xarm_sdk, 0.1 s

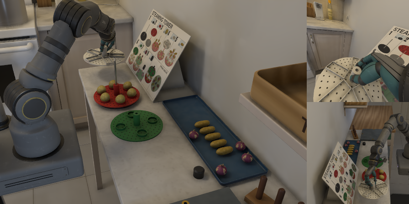R 373 487 137, -32 39 -87, 77 64 1, 16, tips 13 24 104, 17 52 105, 3 53 106. Base. Camera 145 -779 639, 29 80 -53, 94 -34 1
arm.set_servo_cartesian([372.8, 487.4, 136.7, 179.7, -30.1, 129.8])
arm.set_gripper_position(167)
arm.move_thumb(12.6, 24.1, 104.4)
arm.move_index(17.3, 51.9, 105.3)
arm.move_middle(3.1, 53.1, 105.5)
base.move(0.0, 0.0, 0.0)

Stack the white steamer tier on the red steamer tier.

arm.set_servo_cartesian([372.7, 450.6, 194.0, 179.8, -30.1, 129.9])
arm.set_gripper_position(9)
arm.move_thumb(13.8, 39.3, 100.0)
arm.move_index(17.7, 43.3, 102.7)
arm.move_middle(4.1, 46.9, 103.4)
base.move(0.0, -0.1, 0.0)
